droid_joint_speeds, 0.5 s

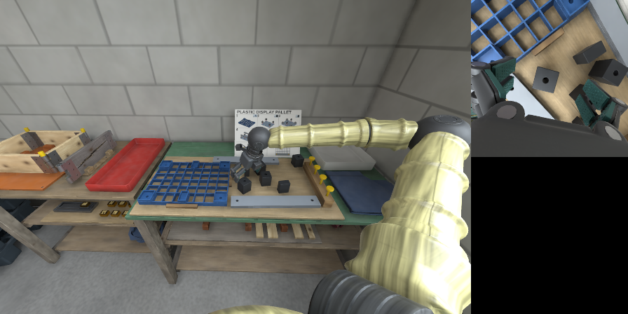R joints 141 75 36 127 84 66 46, 624 -398 114, 32 2 -95, 7 -100 0, 112. Torso joints 561. Base. Head -31 35. Camera 126 -47 628, 70 -42 -57, -52 -86 0

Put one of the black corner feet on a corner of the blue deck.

[-0.14, -0.01, -0.08, 0.03, -0.19, -0.15, 0.10, 0.34, 0.000, 0.000, 0.000, 0.000, 0.00, 0.00]
